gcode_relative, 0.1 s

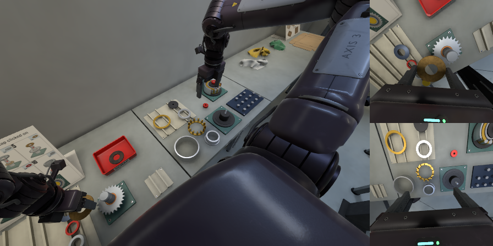R 416 -463 281, 0 0 -100, 0 -100 0, 110. L 379 170 157, 0 1 -100, -60 -80 -1, 72. Base. Camera 112 -51 674, 46 -41 -79, -66 -75 0

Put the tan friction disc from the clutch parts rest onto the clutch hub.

T1 G91 G1 X0.0 Y-0.3 Z-0.1
T2 G91 G1 X-1.5 Y-18.1 Z-2.0 A0.0 B0.0 C0.0 S62.5
